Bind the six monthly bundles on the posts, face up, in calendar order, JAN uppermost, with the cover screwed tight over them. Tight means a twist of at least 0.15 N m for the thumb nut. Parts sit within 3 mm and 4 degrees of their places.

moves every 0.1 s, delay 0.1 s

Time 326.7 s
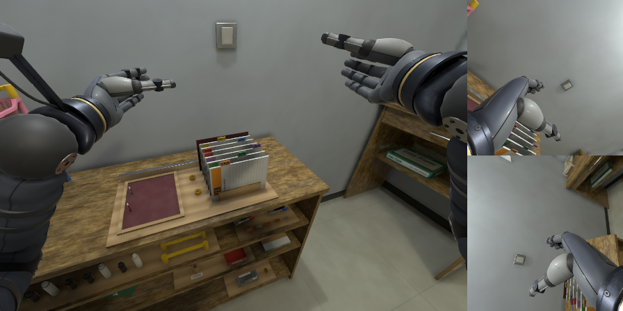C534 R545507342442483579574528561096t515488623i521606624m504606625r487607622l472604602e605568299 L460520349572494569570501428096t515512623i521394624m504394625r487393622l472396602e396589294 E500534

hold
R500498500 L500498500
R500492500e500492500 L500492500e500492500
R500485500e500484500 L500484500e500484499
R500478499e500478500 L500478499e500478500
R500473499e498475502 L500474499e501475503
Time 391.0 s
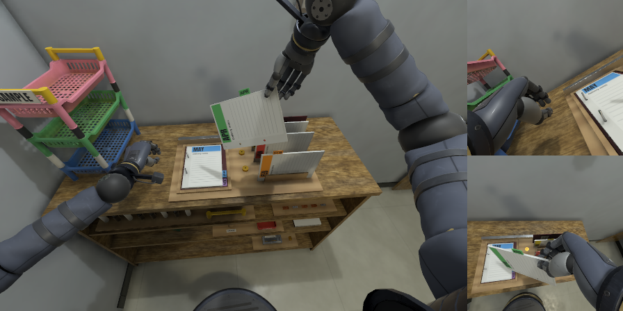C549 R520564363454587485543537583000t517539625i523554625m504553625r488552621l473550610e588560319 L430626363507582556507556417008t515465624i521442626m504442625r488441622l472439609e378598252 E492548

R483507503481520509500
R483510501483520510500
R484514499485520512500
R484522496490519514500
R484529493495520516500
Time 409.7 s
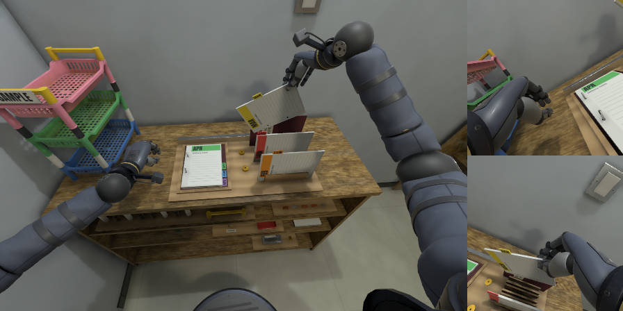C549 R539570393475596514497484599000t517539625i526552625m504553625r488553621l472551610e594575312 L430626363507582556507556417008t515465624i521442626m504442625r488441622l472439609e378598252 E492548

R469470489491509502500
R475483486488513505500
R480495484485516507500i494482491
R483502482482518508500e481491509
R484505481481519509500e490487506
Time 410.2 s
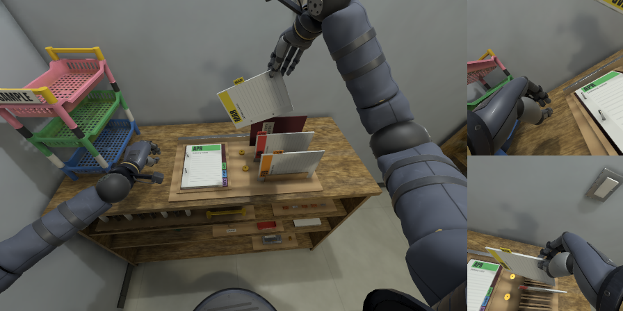C549 R525562384468595498522509597000t516539624i521554625m504552625r488551620l472551610e581567321 L430626363507582556507556417008t515465624i521442626m504442625r488441622l472439609e378598252 E492548

R485506480481520510500i499482491r500499500e497484504
R486506480480520510500e501484502
R486506480480520510500e504481501
R486506480481520510500t504532484i501482492m500493496r500499500e501489501
R486506480481520510500e494501502
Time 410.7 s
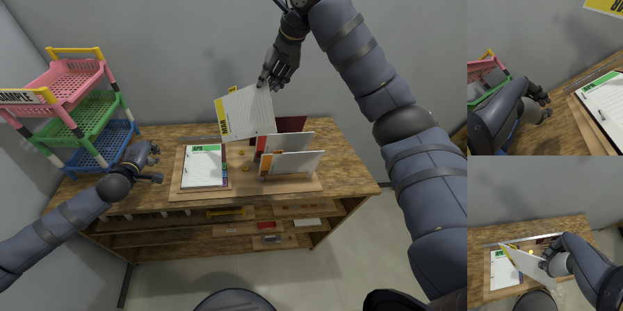C549 R516565373448583482549547573000t516540624i521555625m504552625r488550620l472551610e581559322 L430626363508582556507556417008t515465624i521442626m504442625r488441622l472439609e378598252 E492548

R485509480482519510500e491510502
R484513481484519511500t501534483i492482491m501492496r501496498e496517499
R485521482489520514500
R485529483494520516500
R485537484499521517500
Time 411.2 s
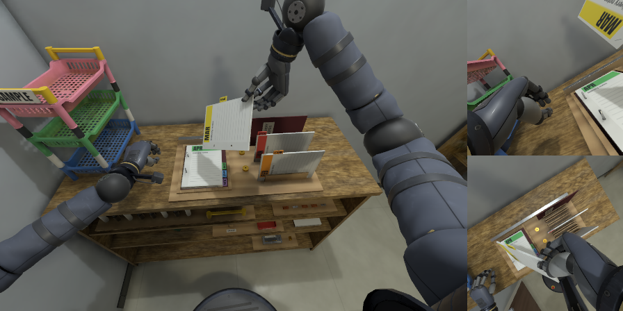C549 R507574363424564487555573539000t517539625i523553625m503552624r488550620l472551610e581572320 L430626363508582556507556417008t515465624i521442626m504442625r488441622l472439609e378598252 E492548

R483543485503521518500
R482547486505522519500
R482547486506522519500
R482547485506522519500
R481548485506521519500t501534483i497482491m501493497r500498499e498555453
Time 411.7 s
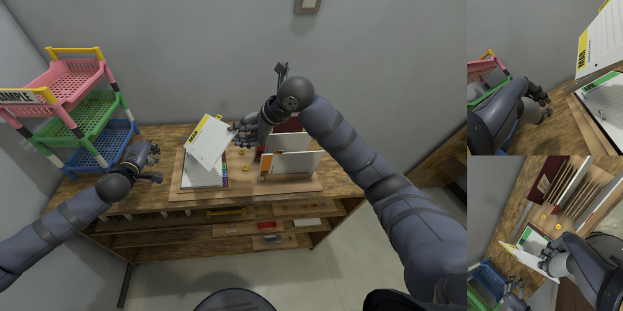C549 R497597357410535526541587526000t517539625i523553625m503552624r488550620l472551610e588600303 L430626363508582556507556417008t515465624i521442626m504442625r488441622l472439609e378598252 E492548

R480548485506521519500e480564442
R480547486506521519500e464567429
R482542487505519517500e457557425
R485536489504517514500e456541430
R489526493503513510500e467523448
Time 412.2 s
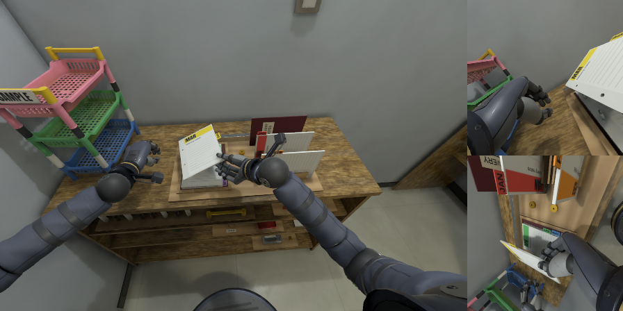C549 R487619352419503558521595524000t516539625i521554625m504552625r488550620l472551610e571629268 L430626363508582556507556417008t515465624i521442626m504442625r488441622l472439609e378598252 E492548

R493518496502508506500
R497509498502504503500
hold
R499500500
hold
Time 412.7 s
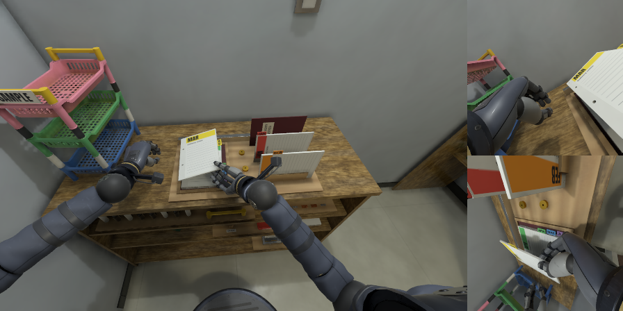C549 R486624351424497565517595525000t516539625i521554625m504552625r488550620l472551610e566632259 L430626363508582556507556417008t515465624i521442626m504442625r488441622l472439609e378598252 E492548

hold
hold
R501502500500501501500
R500505500500502501500
R500510500500503502500
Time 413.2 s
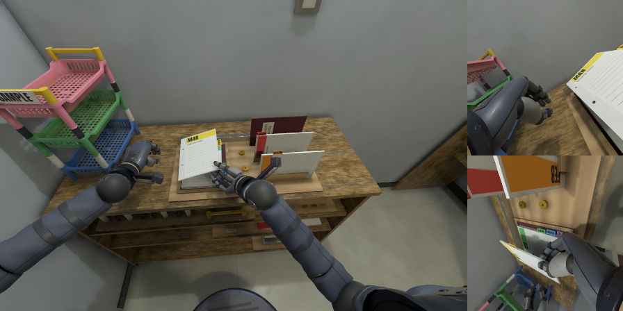C549 R486625351425497566517596524000t516539625i521554625m504552625r488550620l472551610e565633258 L430626363508582556507556417008t515465624i521442626m504442625r488441622l472439609e378598252 E492548

R500512500500504502500
R500510499500504502500t501533483i498482492
R500507499
hold
Ri495482491m501493497r501496498
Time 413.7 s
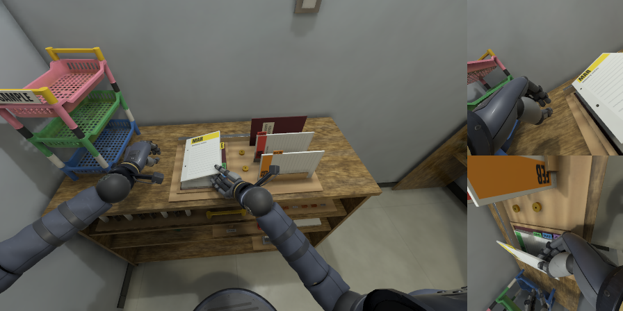C549 R486630351428496569516596523000t516538625i525552625m504553625r488551621l472551610e563633254 L430626363508582556507556417008t515465624i521442626m504442625r488441622l472439609e378598252 E492548

hold
hold
Ri499483492r500498499
Ri500484493
R500500500
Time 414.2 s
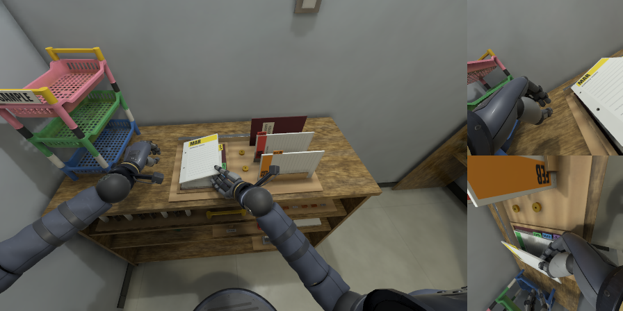C549 R486630351428496569516596523000t514539624i518554625m505553625r488550620l472551610e563633254 L430626363508582556507556417008t515465624i521442626m504442625r488441622l472439609e378598252 E492548

hold
hold
hold
R500499500501501501500
R501499501501502501500
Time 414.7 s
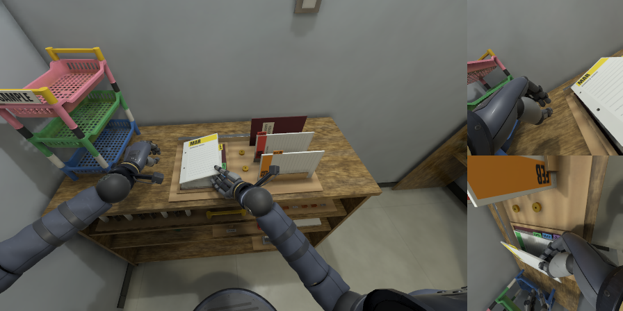C549 R486630351428495569516596523000t514539624i520554625m505553625r488551620l472551610e563634253 L430626363508582556507556417008t515465624i521442626m504442625r488441622l472439609e378598252 E492548

R501500501502502501500
R501501500502502501500
R501501500502502502500
R501500500
Rt504533483e495501496
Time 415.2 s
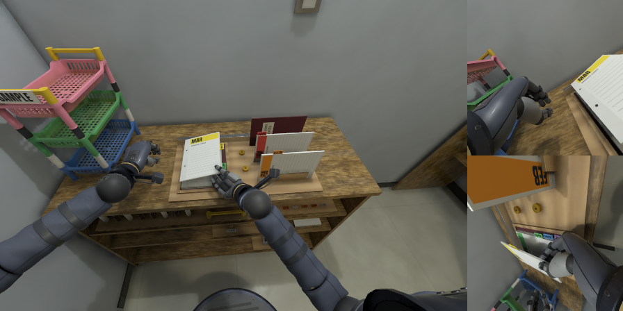C549 R486630351431492571515596525000t514539624i520554625m505553625r488551620l472551610e561634251 L430626363508582556507556417008t515465624i521442626m504442625r488441622l472439609e378598252 E492548

hold
hold
hold
hold
hold
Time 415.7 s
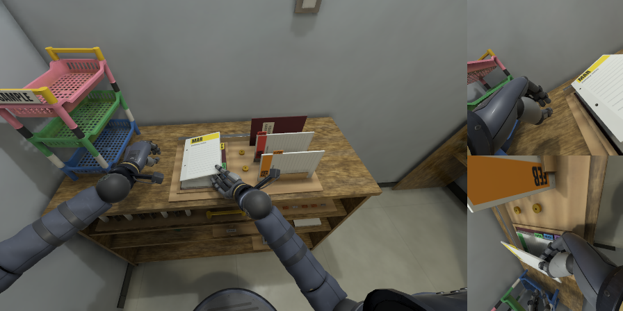C549 R486630351431492572515596525000t514539624i520554625m505553625r488551620l472551610e560634250 L430626363508582556507556417008t515465624i521442626m504442625r488441622l472439609e378598252 E492548

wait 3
R500500500500500501500
R500501499499500501500
R500502499
R500502499499499501500
R500503500t505533483
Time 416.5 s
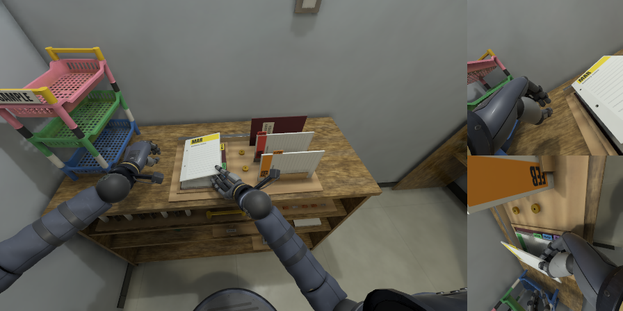C549 R486631351430492571514596524000t514539624i520554625m505553625r488551620l472551610e561634250 L430626363508582556507556417008t515465624i521442626m504442625r488441622l472439609e378598252 E492548

R500504500
R500505500
R500505499
R500505499
R500504500
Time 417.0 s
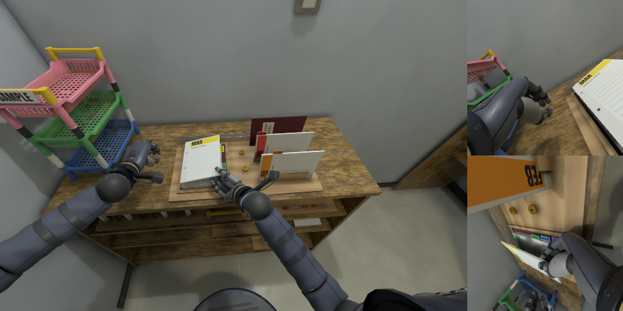C549 R486633351430492571513596523000t515539624i520554625m505553625r488550620l472551610e561634250 L430626363508582556507556417008t515465624i521442626m504442625r488441622l472439609e378598252 E492548

R500502500
hold
hold
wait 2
R500500500500500500500t502518493i500491496m500496498r500499499
Rt501500500i500499500m500499500r500499500
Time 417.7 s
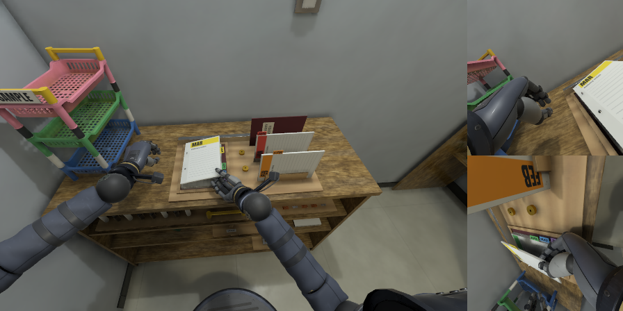C549 R486634351430493571514596523000t515539625i520554625m505553625r488550620l472551610e561634249 L430626363508582556507556417008t515465624i521442626m504442625r488441622l472439609e378598252 E492548

Rt500499500i500502500m500502500r500502500l500502500
Rt500498500i500503500m500503500r500503500l500503500
Rt499498500i500504500m500504500r500505500l500505500
Rt500494500i500507500m500508500r500508501l499510500
Ri500507500r500508501l500512500
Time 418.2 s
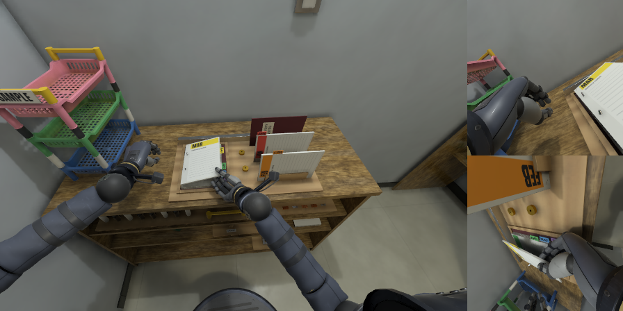C549 R486634351430493571513596523010t515534625i520560626m505558625r488556620l472556609e561634249 L430626363508582556507556417008t515465624i521442626m504442625r488441622l472439609e378598252 E492548

Rt500497500i500506500m500504500r500506501l501506500
Ri501502499m499503500r500504501l501504500
Ri501499500
Rt500500499i500498500r499502501
R500501500r499502501
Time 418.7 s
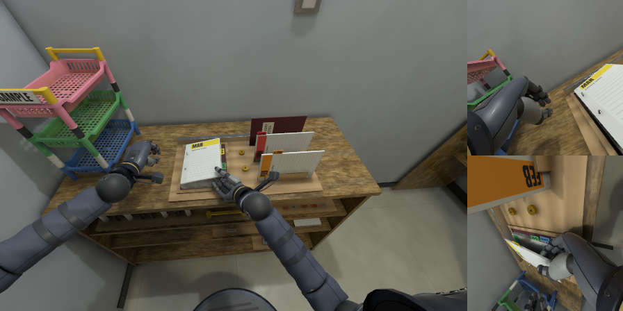C549 R486634351430493571514596523017t515531625i521564625m504562625r488562622l473565610e561634250 L430626363508582556507556417008t515465624i521442626m504442625r488441622l472439609e378598252 E492548

R500501500499500499500i500498500
R500501499497500498500m499502501r500502500
R500502499495500495500i500498500r500502500e499500508
R501501499492500493500m500502501r500502500
R501501499489500490500
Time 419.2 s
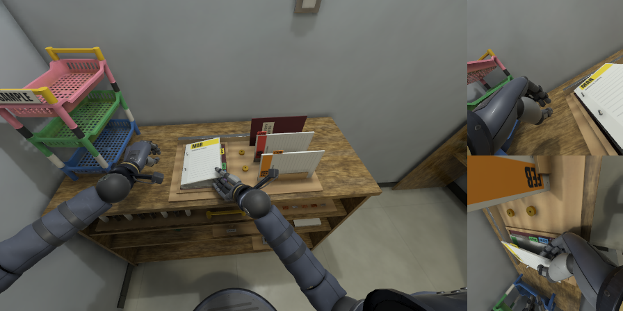C549 R487635351430503571520597516017t515531624i521563626m504562625r487563622l473565610e560634253 L430626363508582556507556417008t515465624i521442626m504442625r488441622l472439609e378598252 E492548

R501501499487500488500m500502500r500501500
R501501499486500486500r500499500
R501501499486500485500m500500499
R503500497487500486500i500498499m500499500e486493526
R505499495488500489500
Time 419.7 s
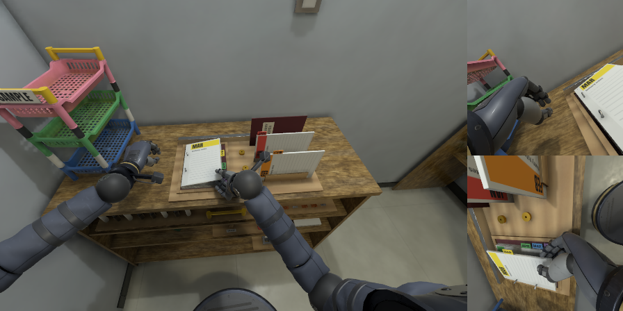C549 R488636350435537566544590493017t515531624i521562626m504563625r487563622l473565610e552632265 L430626363507582556507556417008t515465624i521442626m504442625r488441622l472439609e378598252 E492548

R509498492491500491500
R513495489495499494500i500501500
R516489489500496496500r500494500l500494500
R518484491504492497500t501508498i500497499m500497499
R519477495508487497500t502519494i500491497m501495498r500498500l500498500e529498505
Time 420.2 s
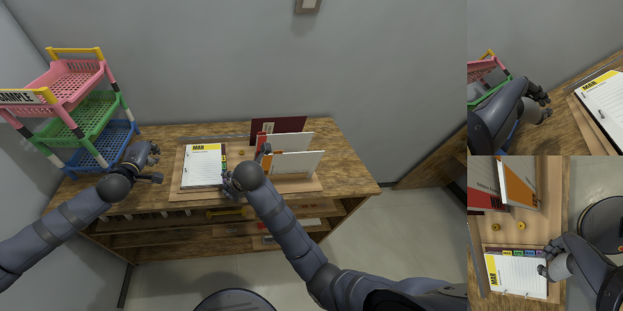C549 R495633345436548560554584491014t515532624i521561625m504562625r487559622l472560610e555631268 L430626363508582556507556417008t515465624i521442626m504442625r488441622l472439609e378598252 E492548

R519470501512482496500t500501501i500499501m500497500e535494511
R519465506514479496500t500501500i500500501m500499500e537491514
R519463508515477496500t501509497i500495499m500496499e537488515
R518462509516477496500t500501500i500499500m500499500e538486515
R518462509516477496500t501507497i500496498m500498499e538483514
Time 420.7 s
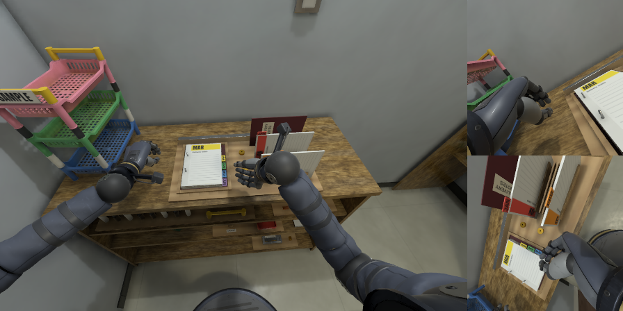C549 R504614346419540543555576533000t516544621i521556624m504557624r487560622l472562610e575626275 L430626363508582556507556417008t515465624i521442626m504442625r488441622l472439609e378598252 E492548

R521465509515477495500t499490503i500503501m500502501
R526470508515478494500i500503501m500502501
R534475508516479492500
R542482507517481489500
R549489506517482488500
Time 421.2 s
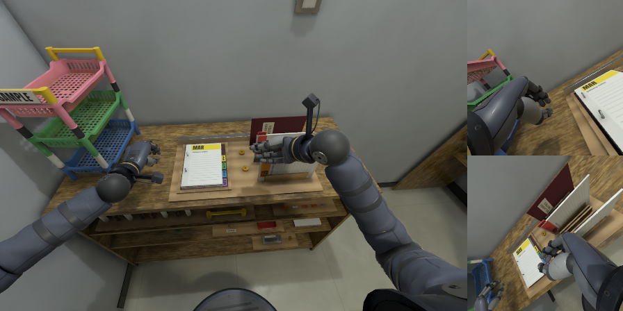C549 R520599350412543521543554572009t515535624i521559625m504559625r487560622l472562610e598614276 L430626363508582556507556417008t515465624i521442626m504442625r488441622l472439609e378598252 E492548

R554493506517483486500
R557495506518483485500
R557496505518483485500
R556496505518484486500
R556496505518484486500
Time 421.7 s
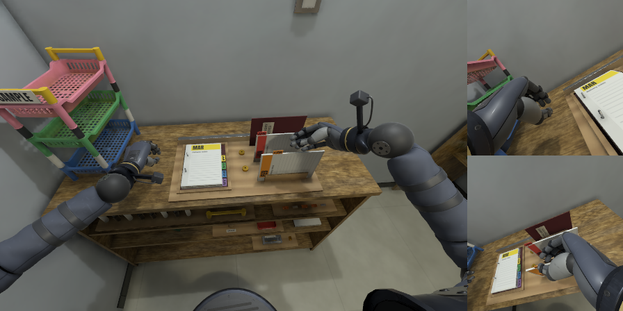C549 R550597353421560511526517595010t515535624i521559625m504559625r487560622l472562610e621598261 L430626363508582556507556417008t515465624i521442626m504442625r488441622l472439609e378598252 E492548

R554499504517485486500
R550504504515486487500
R543509504512489490500
R534512503508493493500
R524513502505496495500
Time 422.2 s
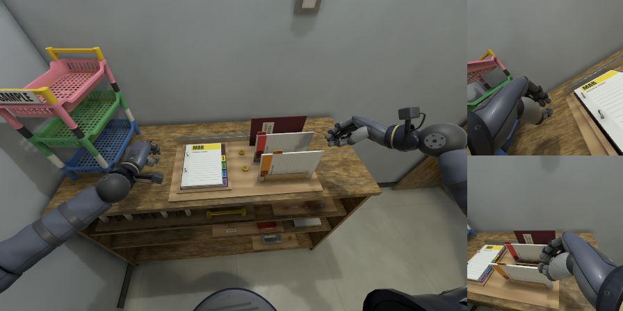C549 R575600355432572511505489599010t515535624i521559625m504559625r487560622l472562610e624594251 L430626363508582556507556417008t515465624i521442626m504442625r488441622l472439609e378598252 E492548

R514512501
R506509500
hold
hold
hold
hold
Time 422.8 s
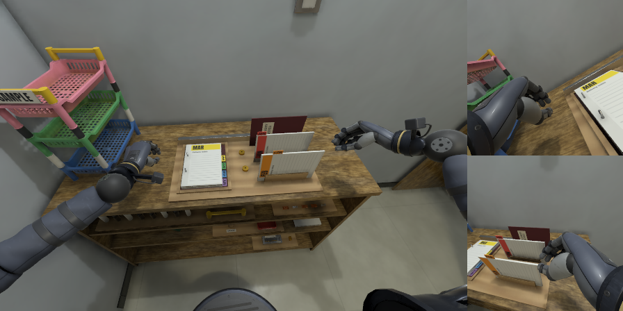C549 R579603355433573512503487599010t515535624i521559625m504559625r487560622l472562610e624596250 L430626363508582556507556417008t515465624i521442626m504442625r488441622l472439609e378598252 E492548

hold
R497503500
R493507501
R487513502
R484516503
R484517503
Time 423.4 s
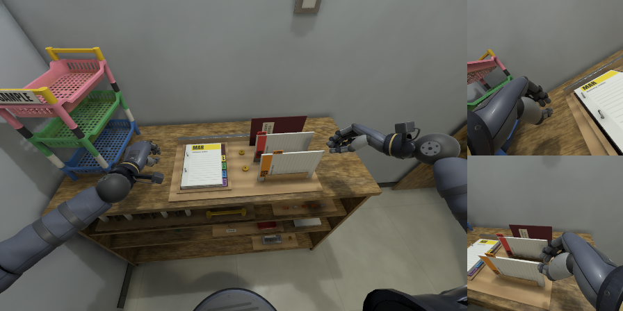C549 R575608356433573511503487599010t515535624i521559625m504559625r487560622l472562610e622598250 L430626363507582556507556417008t515465624i521442626m504442625r488441622l472439609e378598252 E492548

R486515503
R489513502
R491510501
R493507501
R496504501
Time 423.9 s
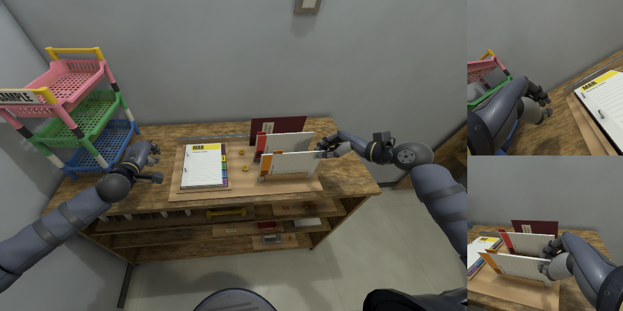C549 R569615357433573511503487599010t515535624i521559625m504559625r487560622l472562610e620601251 L430626363508582556507556417008t515465624i521442626m504442625r488441622l472439609e378598252 E492548

hold
hold
Rt500503500i500497500m500496500r500495500l500495500
R499500499t500504500i500496500m500495500r500494500l500494500
Rt500504500i500495500m500495500r500494500l500494500
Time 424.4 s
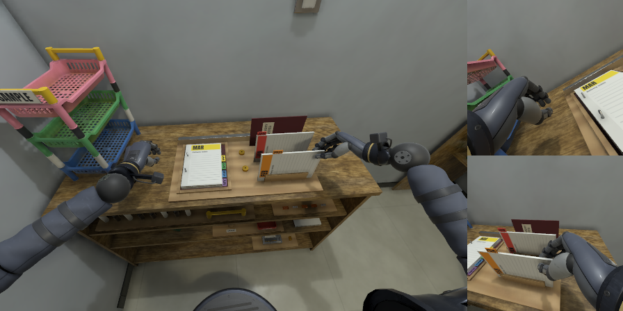C549 R568615357433573512503487599005t515537624i521557625m504556625r487556622l472558610e620601252 L430626363508582556507556417008t515465624i521442626m504442625r488441622l472439609e378598252 E492548

R500500500t500504500i500495500m500495500r500495500l500495499
Rt500499500i500495500m500499500r501499499
Rt501512496i499495498m500497498r501497499l500497500
Rt503524490i499490495m500495497r501495498
Rt504533483i499486492m501492495
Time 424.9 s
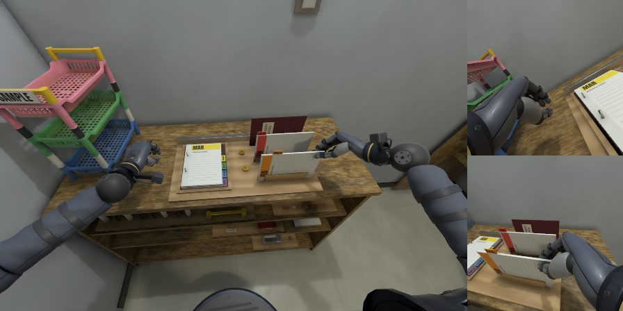C549 R568615357433573512503487599000t515538624i521553625m504554625r487554622l472552609e620601252 L430626363508582556507556417008t515465624i521442626m504442625r488441622l472439609e378598252 E492548

Rt504531484i499485492r501494498
Rt504531485i498484493m501491496r501494497l500498500
Rt504530486r501493497
Ri500483493
Ri503483492m500490495
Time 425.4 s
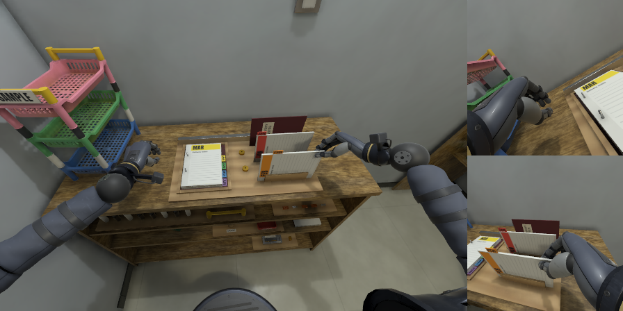C549 R568615357433573512503487599000t515540624i516553625m504554625r487554622l472550610e620601252 L430626363508582556507556417008t515465624i521442626m504442625r488441622l472439609e378598252 E492548

R500499500
R498495499500500498500
R495488499500500494500t503530485i498484493r501494497
R490479499501500489500
R486470499501500485500
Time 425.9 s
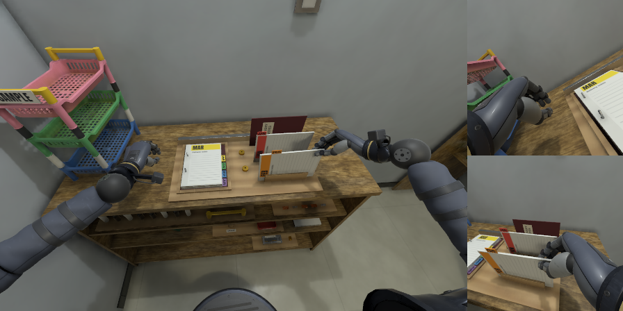C549 R566611357440579512501486599000t516539624i523553625m504553625r487554622l472550609e622598254 L430626363507582556507556417008t515465624i521442626m504442625r488441622l472439609e378598252 E492548

R481461498502500482500
R478455498502500480500
R475452498502501482500e493487546
R472451498501501486500e477503555
R466449497501500491500e471500560
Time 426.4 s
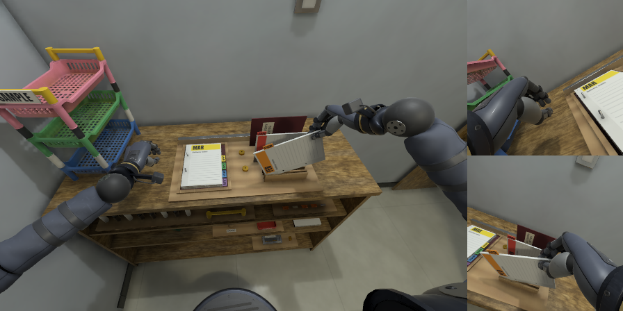C549 R555589356468594514497484599000t516539624i523553626m504553625r488553621l472550609e621589275 L430626363507582556507556417008t515465624i521442626m504442625r488441622l472439609e378598252 E492548

R463446497501500493500i496483492m501492496r501496498e469487563
R462448497499501495500
R462452498497503498500t502531484r500498499e465467557
R465463501493507501500e472460545
R471475504489511503500e477460534
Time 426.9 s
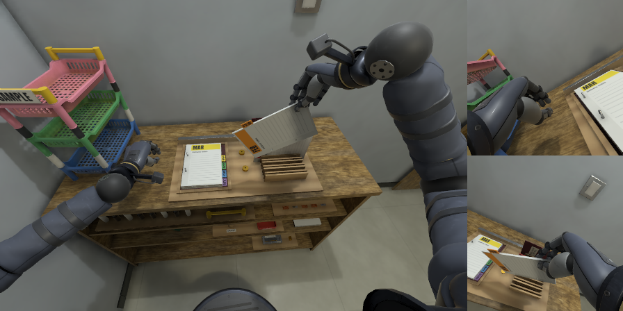C549 R536564355475596511501489599000t516538624i528551625m504553625r487553622l472550609e604575305 L430626363507582556507556417008t515465624i521442626m504442625r488441622l472439609e378598252 E492548

R477488506486514506500e483466523
R480498508484517509500e486471516
R482504509482519510500i492484491e489473512
R483506509481520510500e490473510
R483506509481520510500e491474508
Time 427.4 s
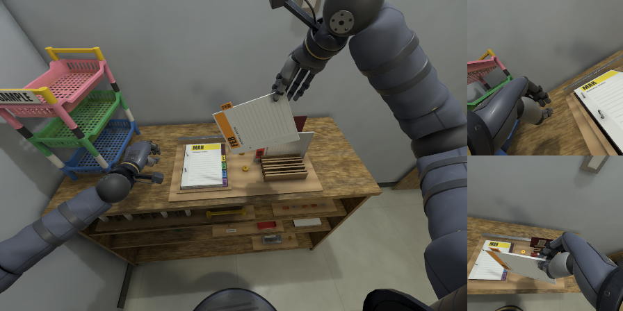C549 R524563358462592491532522592000t514539624i519554625m504553625r487552621l472550609e596559315 L430626363507582556507556417008t515465624i521442626m504442625r488441622l472439609e378598252 E492548

R483505509481520510500e489476508
R483505509481520509500t506531484i502482492e484488509 Le499497500
R483506508481520509500e479498511
R483509507482520510500
R483512506484520511500
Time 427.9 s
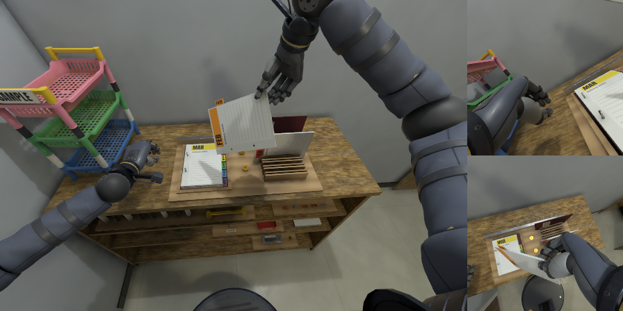C549 R514566362441578479554557562000t517539624i525553625m504553625r487552621l472550609e588554319 L430626363508582556507556417008t515465624i521442626m504442625r488441622l472439609e378598252 E492548

R483517502488520513500i494482491
R484524497492520514500
R484533493497520516500
R484541490502521518500
R483545487505522519500
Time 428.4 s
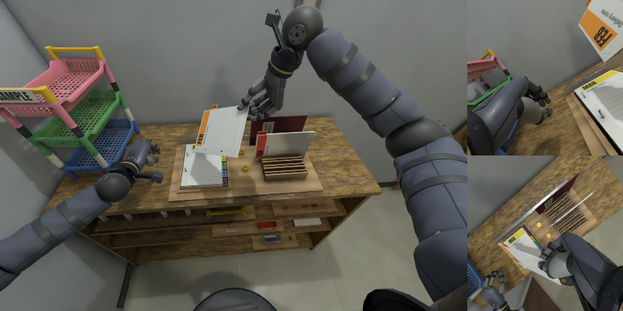C549 R504580361418556497553578533000t516539624i521554625m504552625r488551621l472550609e590569316 L430626363508582556507556417008t515465624i521442626m504442625r488441622l472439609e378598252 E492548

R483547485506522519500t503531484i499482491r501500500
R482547485506522518500
R481547485506521518500e503551469
R481544486505520518500i502483492r500498499e490561464
R482538487505518516500e475572454
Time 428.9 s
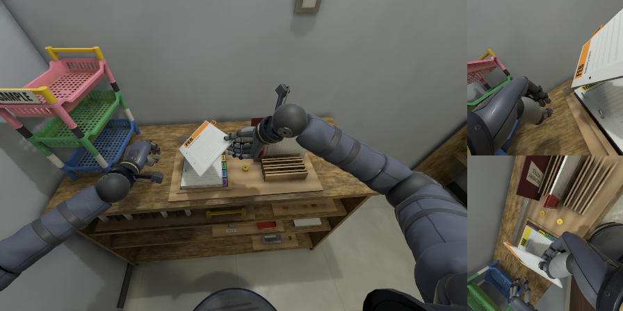C549 R493605355410525536535590524000t515539624i517554625m504552625r488551620l472550609e594597300 L430626363508582556507556417008t515465624i521442626m504442625r488441622l472439609e378598252 E492548

R485534489505516514500e463574445
R486534490504516513500e457566436
R486534491504516513500e455554432
R489527493504513511500e461537443
R493520495503509507500e472522460
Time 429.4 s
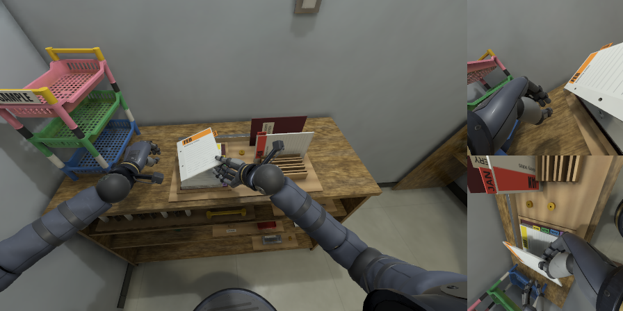C549 R487621351421501561520595524000t515539624i519554625m504552625r488550620l472550609e574628269 L430626363508582556507556417008t515465624i521442626m504442625r488441622l472439609e378598252 E492548

R496510498501505503500e484510478
R498504499e493503492
R500500500500501501500e499500499
Rt503531484i501482492
hold
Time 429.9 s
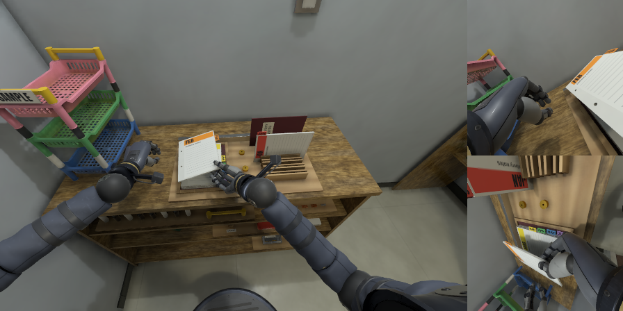C549 R486623351424498565518596523000t515539624i519554625m504552625r488550620l472550609e570631264 L430626363508582556507556417008t515465624i521442626m504442625r488441622l472439609e378598252 E492548

hold
R500502500501501500500e495502495
R500504500501502500500e490504490
R499506499501503500500e486506485
R499508499502505500500e484506482
